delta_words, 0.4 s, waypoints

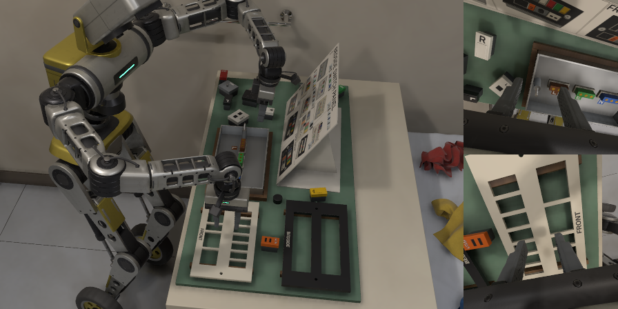R -3 1221 1071, -1 100 0, -99 -1 11, 43. L 105 1182 1505, -13 99 1, -11 0 -99, 55. Base. Camera 1311, 1 67 74, 100 -1 0

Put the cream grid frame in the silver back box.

R right 1 down 5 tipaway 0 L right 39 away 110 tipnear 1 tipright 8 B500500500
